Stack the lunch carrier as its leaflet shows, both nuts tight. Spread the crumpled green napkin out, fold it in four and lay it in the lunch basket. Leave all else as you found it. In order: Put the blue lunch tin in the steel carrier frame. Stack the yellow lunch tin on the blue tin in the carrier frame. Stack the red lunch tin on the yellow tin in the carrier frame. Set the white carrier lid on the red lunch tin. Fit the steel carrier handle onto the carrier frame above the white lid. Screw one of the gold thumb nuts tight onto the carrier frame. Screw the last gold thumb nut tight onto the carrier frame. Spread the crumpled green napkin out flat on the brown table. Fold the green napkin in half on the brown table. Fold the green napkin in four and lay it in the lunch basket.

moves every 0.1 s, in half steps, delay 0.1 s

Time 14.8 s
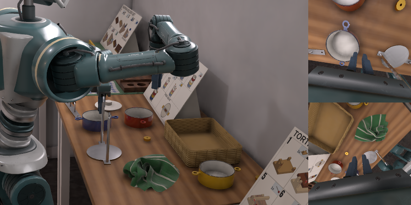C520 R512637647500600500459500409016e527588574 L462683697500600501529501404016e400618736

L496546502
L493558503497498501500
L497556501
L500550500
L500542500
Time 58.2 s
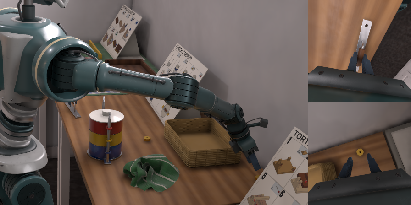C520 R600690620549587512523500403043e528609563 L425697751500600500410500457015e360609736

L512448489
L537432467500502500500
L562434443500506500500
L577436431502508501500e554488517
L582436428500506500500
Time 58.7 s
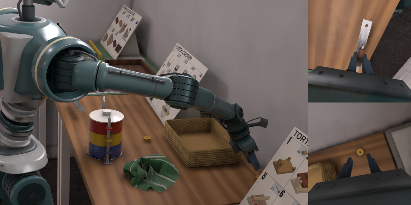C520 R600690620549587512523500403043e528609563 L434684743500600500409501460015e364606737

L581436426500506500500
L582438425500506500500
L580438424500506500500
L578440423500506500500e590478505
L573444416500506500500e592474496
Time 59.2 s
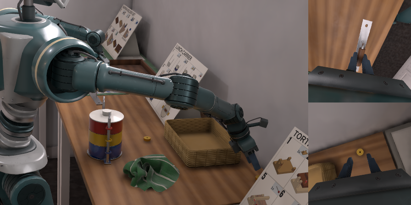C520 R600690620549587512523500403043e528609563 L455668723500600501407500464015e386603740

L567448408500508500500e596476490
L556454398498508499500e587482486
L550460394498506499500e589478478
L541466388500506500500e591480472
L536468385500506500500e590482466
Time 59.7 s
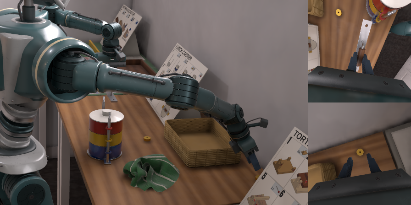C520 R600690620549587512523500403043e528609563 L471656698500600500405500470015e409597735

L536470382500506500500e594484457
L536472385500506500500e591482450
L535474391500506500500e584482446
L529474404498506499500
L521480430
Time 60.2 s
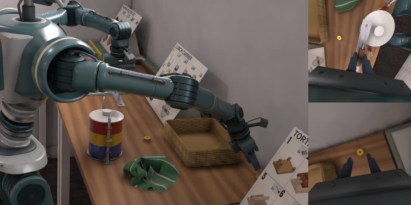C520 R600690620549587512523500403043e528609563 L480649668500600501403500475015e432592722

L514488454498502499500
L507494478
L503498492
L501498498
hold
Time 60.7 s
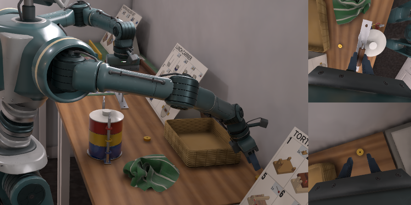C520 R600690620549587512523500403043e528609563 L483646659500600500403500477015e437592718

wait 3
L473502487
L447504474500502500500
L441506470
L452504475
L471502485
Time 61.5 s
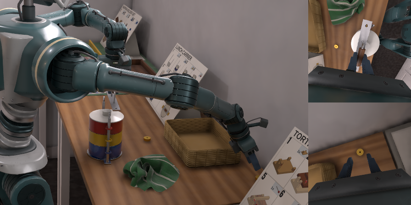C520 R600690620549586512523500403043e528609563 L474647655501600500403501477015e436592719

L489500495
hold
hold
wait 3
L498500499
L498502499
